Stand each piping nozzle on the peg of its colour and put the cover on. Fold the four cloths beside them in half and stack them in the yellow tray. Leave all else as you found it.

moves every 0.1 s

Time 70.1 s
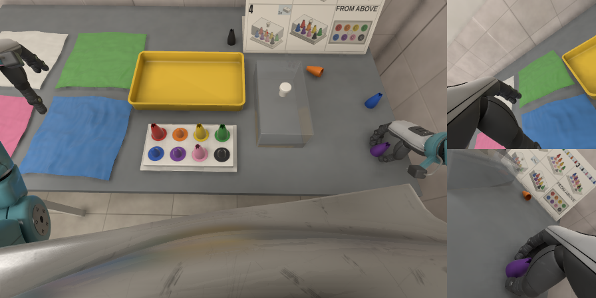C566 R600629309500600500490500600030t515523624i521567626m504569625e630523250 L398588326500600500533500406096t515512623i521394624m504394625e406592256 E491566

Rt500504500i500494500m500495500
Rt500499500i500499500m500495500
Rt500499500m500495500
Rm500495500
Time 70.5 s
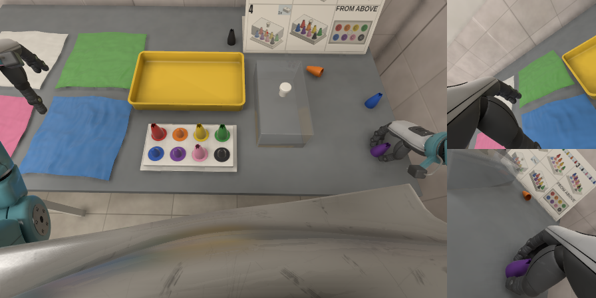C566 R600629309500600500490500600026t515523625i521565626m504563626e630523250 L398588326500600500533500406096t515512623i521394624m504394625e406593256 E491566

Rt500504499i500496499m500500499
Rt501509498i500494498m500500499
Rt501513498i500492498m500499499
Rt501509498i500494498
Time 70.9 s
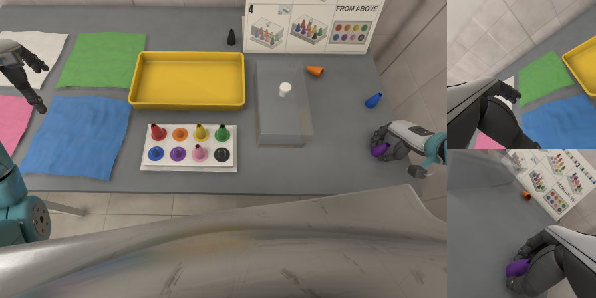C566 R600629309500600500490500600024t515524624i521563625m504563625e630523250 L398588326500600500533500406096t515512623i521394624m504394625e406592256 E491566

Rt500507499i499495499
hold
hold
hold
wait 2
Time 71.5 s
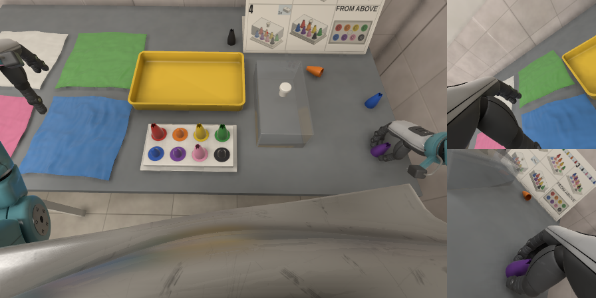C566 R600629309500600500490500600024t515525624i521563626m504563625e630523250 L398588326500600500533500406096t515512623i521394624m504394625e406592256 E491566

R500489500
R500476500
R498464501
R494458503
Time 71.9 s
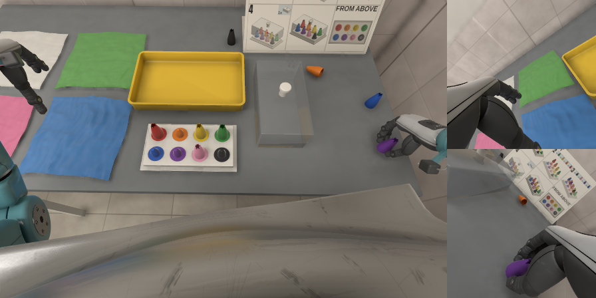C566 R600620309500600500490500600024t515525624i521563626m504563625e629516247 L398588326500600500533500406096t515512623i521394624m504394625e405592256 E491566

R483461510500497500500
R472468516500495500500
R464476521500493501500
R461482522500493501500
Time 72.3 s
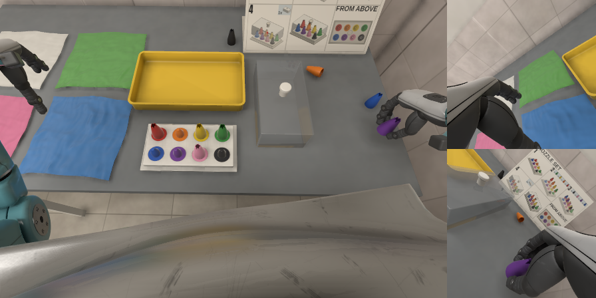C566 R591607314500600500486500599024t515525624i521563626m504563625e627508250 L398588326500600500533500406096t515512623i521394624m504394625e406593256 E491566

R458485521500493500500
R457487520500493500500e502522523
R454490516500492500500
R453493512501491501500
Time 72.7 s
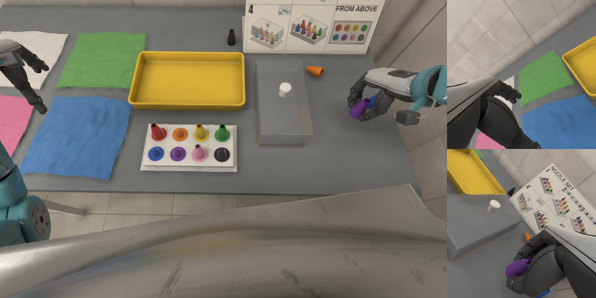C566 R571601323501600499473501596024t515525624i521563626m504563625e628518259 L398588326500600500533500406096t515512623i521394624m504394625e406593255 E491566

R453495509501491501500
R453496508501492500500e487596514
R451497506501491500500
R449497505500491500500
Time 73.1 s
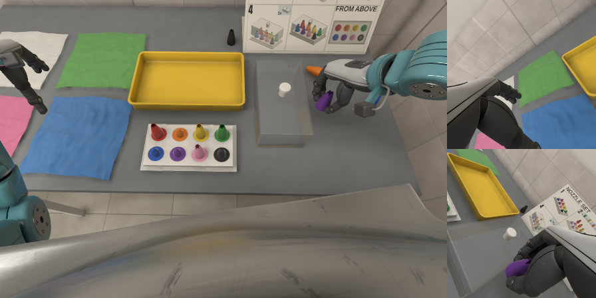C566 R550599326500600500461500592024t514525624i521563626m504563625e623554266 L398588326500600500533500406096t515512623i521394624m504394625e405593255 E491566

R450499500500492500500
R451500496501492500500
R452501492500492500500
R452501490500493500500
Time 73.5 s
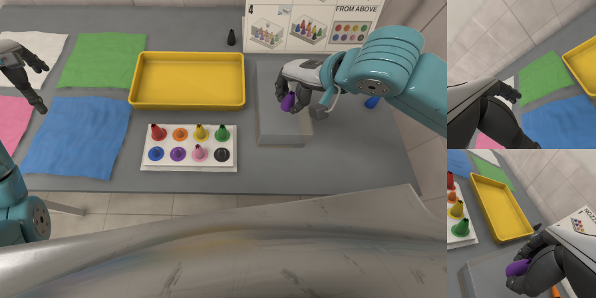C566 R529599325500600500450501587024t514525624i521563626m504563625e607573279 L398588326500600500533500406096t515512623i521394624m504394625e406593255 E491566

R452501489500493501500
R452501489500493501500
R453502489500493500500
R453502489500493500500
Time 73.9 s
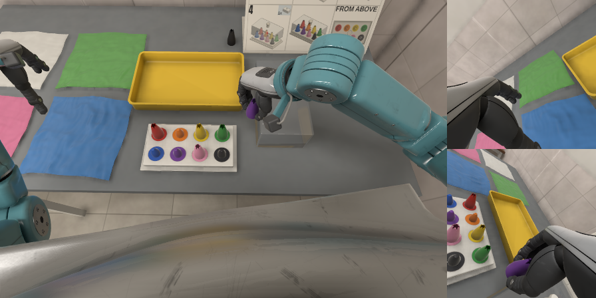C566 R509599320500600500442501581024t514525624i521563626m504563625e588582288 L398588326500600500533500406096t515512623i521394624m504394625e406593255 E491566

R453502487500493501500
R453502486500494501500
R454503485500496500500
R454503484500497500500
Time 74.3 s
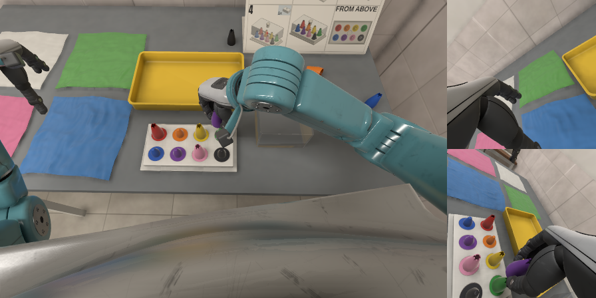C566 R489601314500600499435501576024t514525624i521563626m504563625e569586292 L398588326500600500533500406096t515512623i521394624m504394625e406593255 E491566

R454503483500497500500e457503505
R455505483500497501500e460502503
R459512484500498501500e466503497
R465520486500498501500t502508499
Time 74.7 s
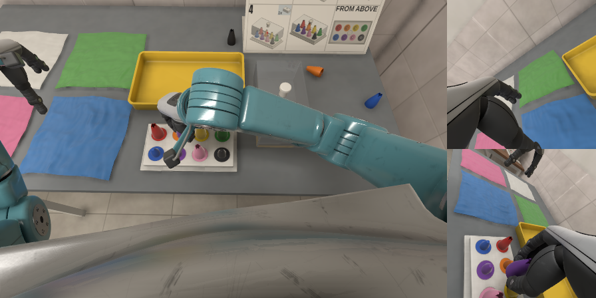C566 R470603307500600499432501573024t514525624i521563626m504563625e552587293 L398588326500600500533500406096t515512623i521394624m504394625e406593255 E491566

R478528491500498500500t502509498i500493498m501497499
R492532497t502510498
R499528500
R501520500t500506499i500495499m500498499
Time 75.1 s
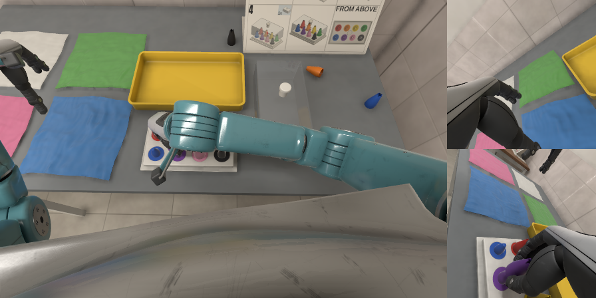C566 R464615305501600499431501572023t515525624i521563626m504563625e550591289 L398588326500600500533500406096t515512623i521394624m504394625e406593255 E491566

R500511499
hold
hold
hold
R501501500
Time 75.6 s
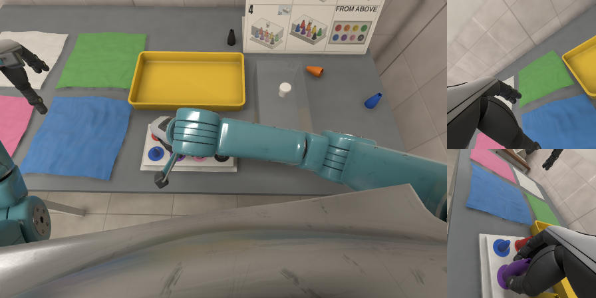C566 R464618305500600499431501572023t515525625i522563626m504563625e551591288 L398588326500600500533500406096t515512623i521394624m504394625e406593255 E491566

R500503500
R500505500
R500506500
R500506500
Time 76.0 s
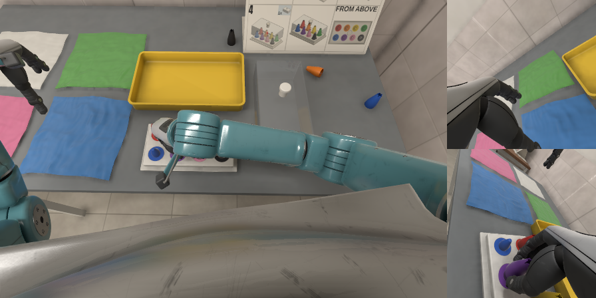C566 R464620305500600499431501572023t515525625i522563626m504563625e552592287 L398588326500600500533500406096t515512623i521394624m504394625e406593255 E491566

R500506500501500500500
R500506500
R500506500
R500506500
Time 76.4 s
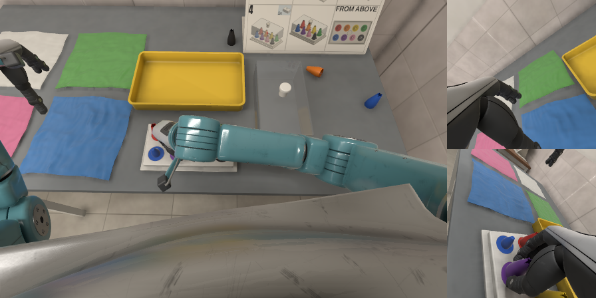C566 R464622305500600500431500572023t515525625i522563626m504563625e552592286 L398588326500600500533500406096t515512623i521394624m504394625e406593255 E491566

R500505500
hold
Rt502507498i499495498
hold
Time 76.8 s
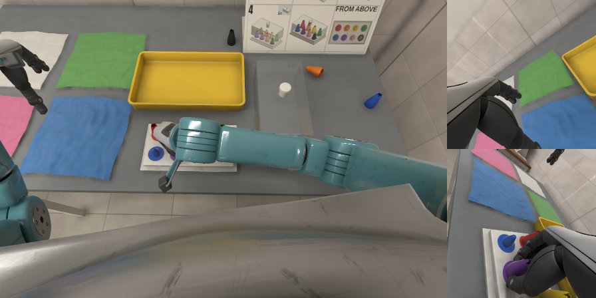C566 R464624305500600500431500572023t515524625i522563626m504563625e552593286 L398588326500600500533500406096t515512623i521394624m504394625e406593255 E491566

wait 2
Rt501505499i500496499
Rt500502500i500499500m500499500
Rt500499500i500501500m500501500
Rt500499500i500501500m500502500
Rt500498500i500502500m500502500
Rt500498500i500503500m500503500
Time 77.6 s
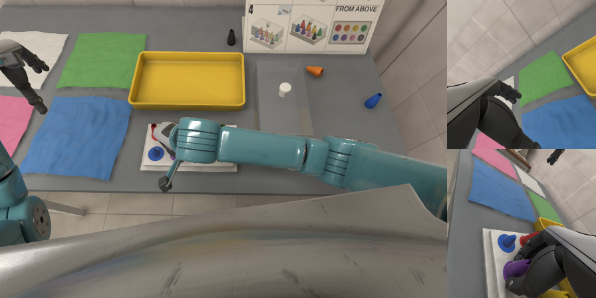C566 R464624305500600500431500572027t515523624i521565625m504565625e552593286 L398588326500600500533500406096t515512623i521394624m504394625e406593255 E491566

Rt500495500i500507500m500507500
Rt500491500i500512500m500512500
Rt500494500
Rt500497500
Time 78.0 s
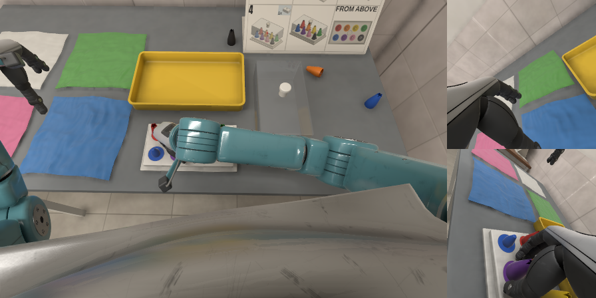C566 R464624305500600500431500572045t515516624i521575626m504575625e552593286 L398588326500600500533500406096t515512623i521394624m504394625e406593255 E491566

hold
Rt500501500m500501500
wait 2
R500489500t500499500i500502500m500502500
R500477500
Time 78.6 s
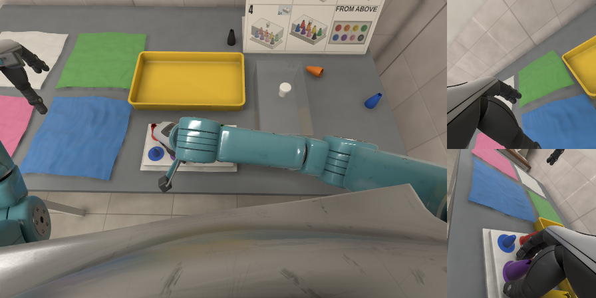C566 R464622305500600500431500572047t515516624i521578626m504578625e552592286 L398588326500600500533500406096t515512623i521394624m504394625e406593255 E491566

R501465501e493491512
R504460502500501500500e493489515
R516465508500502500500
R529476514500503500500
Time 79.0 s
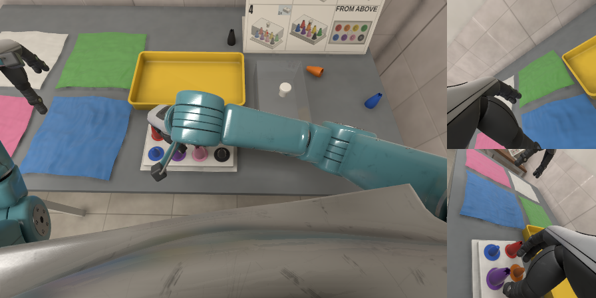C566 R467607306500600501432499573049t515515624i521579626m504579625e551588292 L398588326500600500533500406096t515512623i521394624m504394625e406593255 E491566

R538485518500504500500
R540490520500504500500
R541492520499504500500
R542492520499504500500
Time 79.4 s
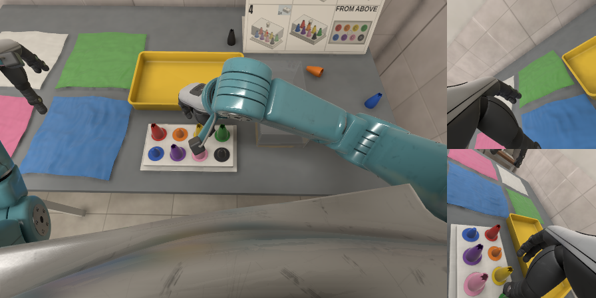C566 R484602314499600500436499577049t515515624i521579626m504579625e565587293 L398588326500600500533500406096t515512623i521394624m504394625e406593255 E491566

R543494518500505500500
R543496516500506499500
R544497514500506499500e540489493
R545498512500507500500e541487489
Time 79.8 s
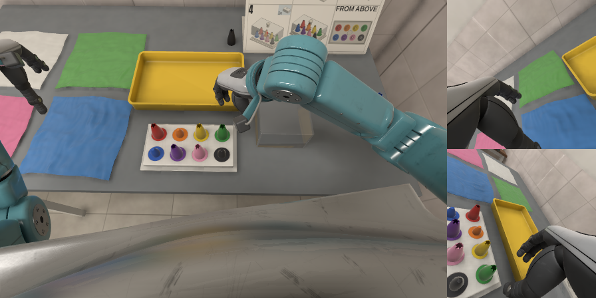C566 R502599321500600500442500582049t515515624i521579626m504579625e582583290 L398588326500600500533500406096t515512623i521394624m504394625e406593255 E491566

R545499512500507500500
R545499511500507499500
R545499511500507499500
R545499511500507500500
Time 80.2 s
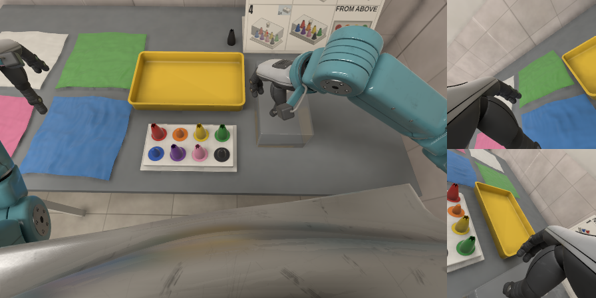C566 R522599326500600500451500587049t515515624i521579626m504579625e599577283 L398588326500600500533500406096t515512623i521394624m504394625e406593255 E491566

R545499511500507500500
R545499511500508500500
R546500511500508500500
R546501511500508500500
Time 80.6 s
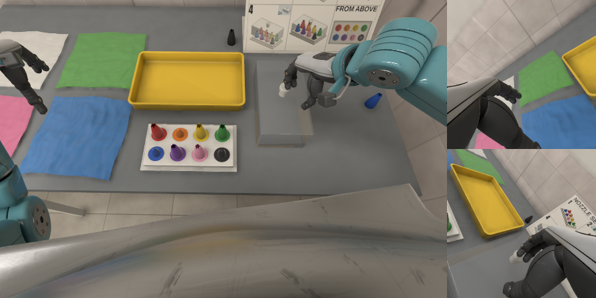C566 R539599330499600500460500592049t515515624i521579626m504579625e614567274 L398588326500600500533500406096t515512623i521394624m504394625e406593255 E491566

R545502511500509499500
R545503511500509499500
R545504512500509500500
R545503511500509500500
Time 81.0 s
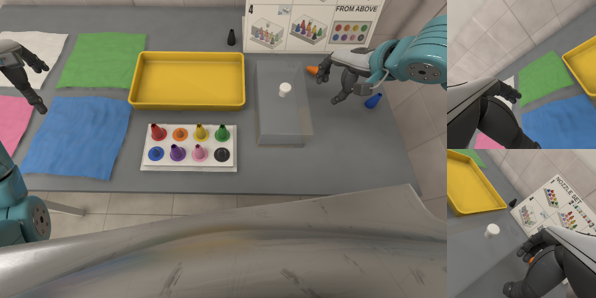C566 R561600336500600500474500596049t515515624i521579626m504579625e624553265 L398588326500600500533500406096t515512623i521394624m504394625e406593255 E491566

R545503511500510500500
R545504511500510500500
R545505511500509500500
R545506512500509500500
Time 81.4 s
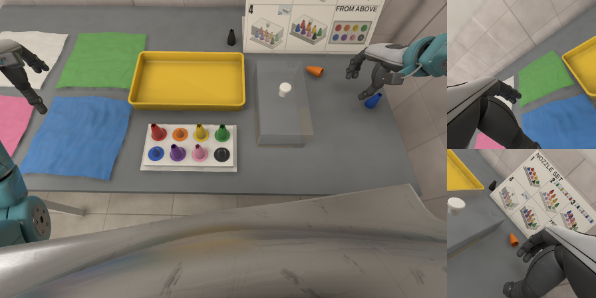C566 R580601341499600500487500599049t515515624i521579626m504579625e628534262 L398588326500600500533500406096t515512623i521394624m504394625e406593255 E491566

R544508512500508500500
R544510512500506499500
R543514512500506499500
R539519512500506500500
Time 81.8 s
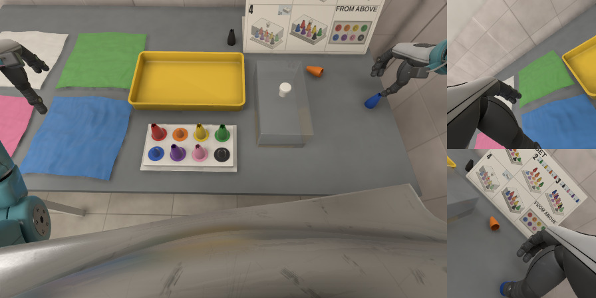C566 R599606346500600500498500600049t515515624i521579626m504579625e628527262 L398588326500600500533500406096t515512623i521394624m504394625e406593255 E491566

R528529508500504500500
R515538505
R506540502e496541497
R501536501
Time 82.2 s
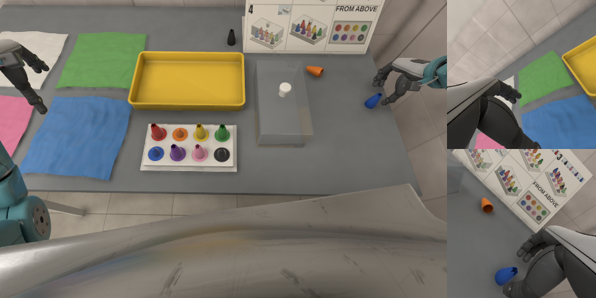C566 R607620348499600500501500600049t515515624i521579626m504579625e627543261 L398588326500600500533500406096t515512623i521394624m504394625e405593255 E491566

R499527500
R499520500
R500510500
R500503500
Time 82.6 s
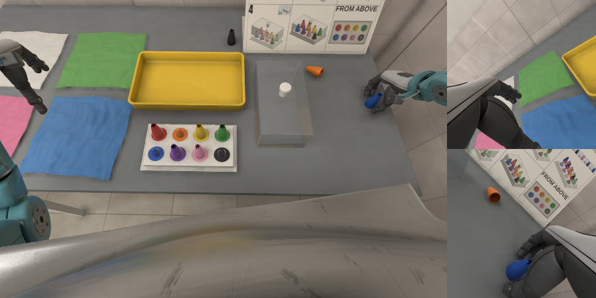C566 R606629348500600500501500600049t515515624i521579626m504579625e625551261 L398588326500600500533500406096t515512623i521394624m504394625e406593255 E491566

hold
hold
Rt500505500i500495500m500495500
hold
Rt500505500i500495500m500495500
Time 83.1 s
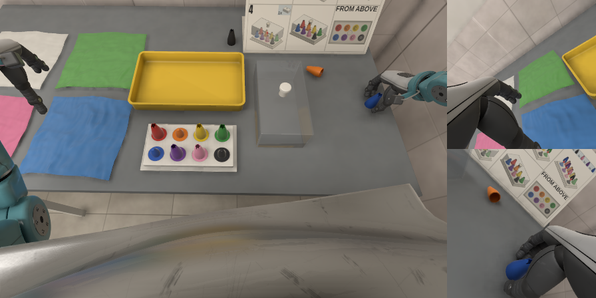C566 R607629348500600500501500600041t515519624i521575626m504575625e625551261 L398588326500600500533500406096t515512623i521394624m504394625e406593255 E491566

Rt500504500i500494500m500495500
Rt500504500i500494500m500495500
Ri500494500m500495500
Rt500504500i500494500m500495500
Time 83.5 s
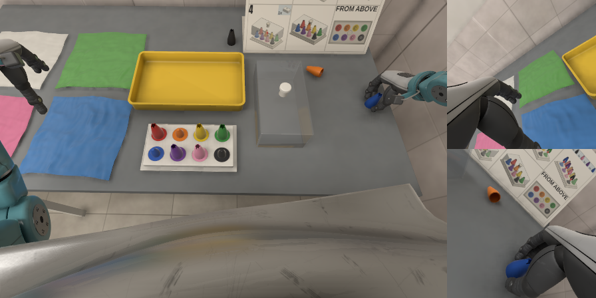C566 R607629348500600500501500600031t515523624i521568626m504569625e625551261 L398588326500600500533500406096t515512623i521394624m504394625e406593255 E491566

Rt500504500i500494500m500495500
Rt500504500i500494500m500495500
Rt500499500i500499500m500495500
Rt500499500m500495500
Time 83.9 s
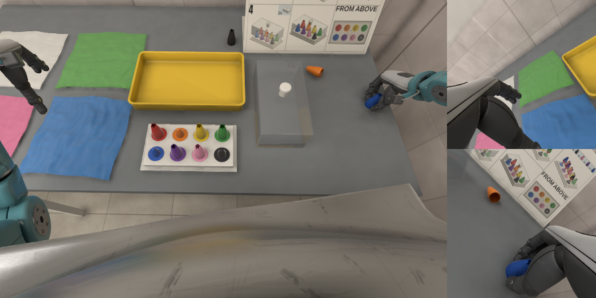C566 R607629348500600500501500600026t515524625i521565626m504564625e625551261 L398588326500600500533500406096t515512623i521394624m504394625e406593256 E491566

Rm500495500
Rt500502500i500497500m500499500
Rt501507499i500495499m500500499
hold
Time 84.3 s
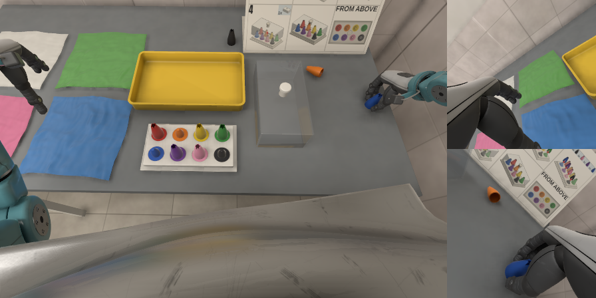C566 R607629348500600500501500600025t515523625i521563626m504562626e625551261 L398588326500600500533500406096t515512623i521394624m504394625e406593256 E491566

Rm500499499
Rt500507499
Ri499495498
hold
Rm500498499
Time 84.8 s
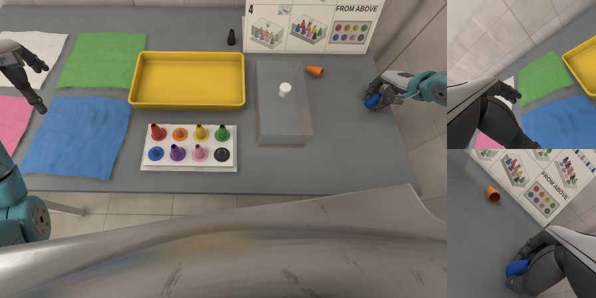C566 R607629348500600500501500600023t515524625i521563625m504562625e625551261 L398588326500600500533500406096t515512623i521394624m504394625e406593255 E491566

hold
hold
R500489500
R500477500
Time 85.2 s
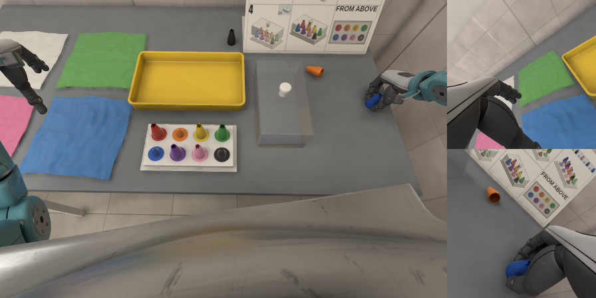C566 R607627348500600500501500600023t515524625i521563625m504562625e626549260 L398588326500600500533500406096t515512623i521394624m504394625e405593255 E491566

R497464499
R491458497
R479461494500497500500
R468470490500494500500
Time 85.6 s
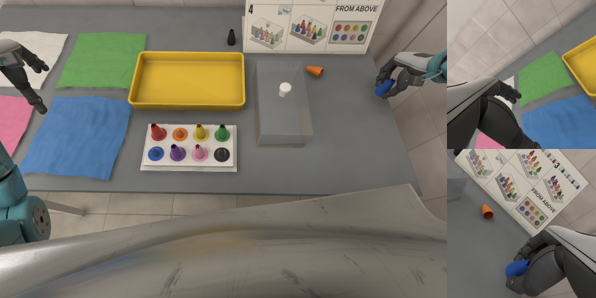C566 R602611347500600500499500600023t515524625i521563625m504562625e628534261 L398588326500600500533500406096t515512623i521394624m504394625e406593256 E491566

R461477488500493500500t501508498m500499500
R458480488500492500500t501509498m500498500
R456483488500492500500t501510498i500494499
R455487487500492500500
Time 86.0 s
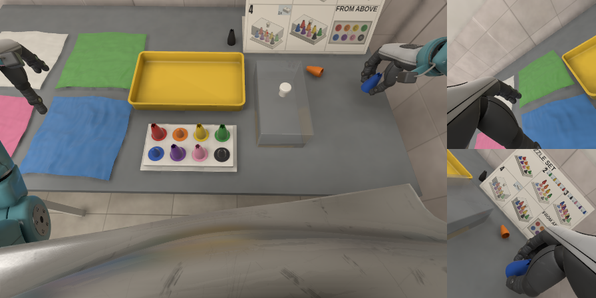C566 R585602342501600501488499599023t515525624i521564625m504562625e628530262 L398588326500600500533500406096t515512623i521394624m504394625e406593255 E491566

R454491487500491500500i500493498
R454493488499490501500
R453495488499490501500t500506498i500495498
R453497488500490500500t500506499
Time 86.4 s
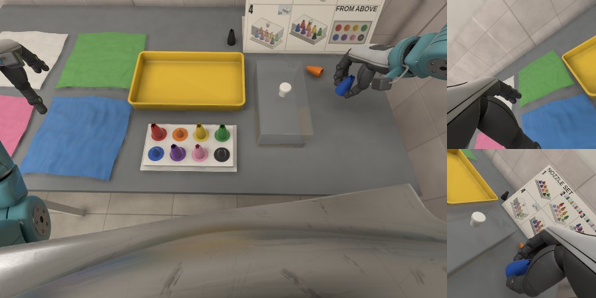C566 R565599336500600500475500597023t515525624i522564625m504562625e625548263 L398588326500600500533500406096t515512623i521394624m504394625e405593256 E491566

R453497488500489500500
R453497488500489500500
R453498488500490501500
R453499488500491501500
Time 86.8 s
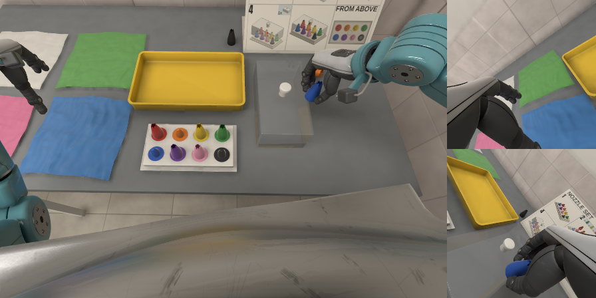C566 R545598331500600500460500592023t514524625i522563625m504562625e616564271 L398588326500600500533500406096t515512623i521394624m504394625e406593256 E491566

R453500488500492500500
R452501489500493500500
R452502489500493500500
R453502489500493500500
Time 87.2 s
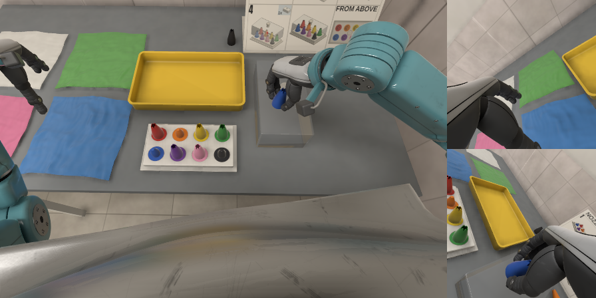C566 R524598326500600501450500587023t514524625i522563625m504562625e601576281 L398588326500600500533500406096t515512623i521394624m504394625e406593255 E491566

R453501489500494501500
R453501489500494501500
R453502489500493500500
R453502489500493500500
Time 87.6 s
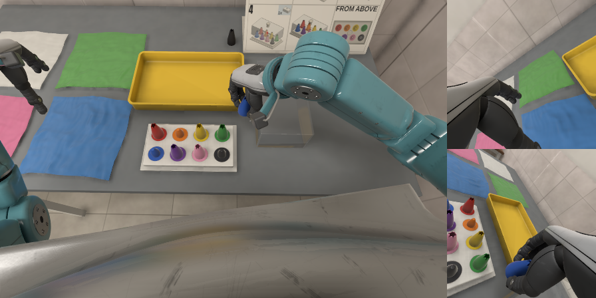C566 R504599321500600501442499582023t514524625i522563625m504562625e583583289 L398588326500600500533500406096t515512623i521394624m504394625e406593256 E491566

R453502489500494500500t501507498i499496499
R453502488500494500500e459504511
R453502486500495501500e459502509
R454503486500497501500
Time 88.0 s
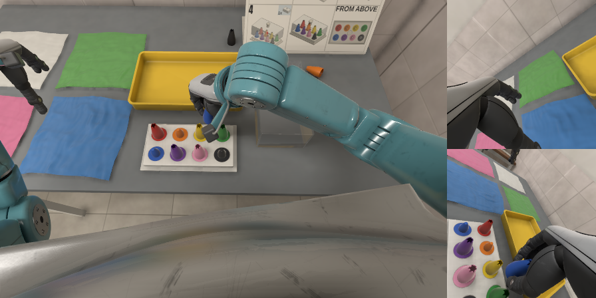C566 R484600316500600501435500576023t515525624i521564625m504562625e565586294 L398588326500600500533500406096t515512623i521394624m504394625e406593255 E491566

R454503485500498500500
R454503485500498500500
R454503485500497501500
R455504485
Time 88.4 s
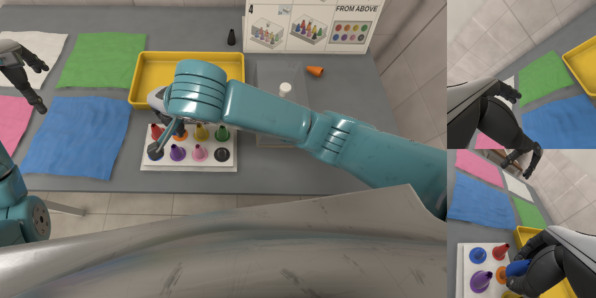C566 R464601310500600500433500574023t515525624i521564625m504562625e546586294 L398588326500600500533500406096t515512623i521394624m504394625e406593256 E491566

R458510486500498500500t501508499i500494499e468492500
R464519488500498500500t501509499m501497499e479486508
R479528493t501510498e494487511
R492532497e505493509
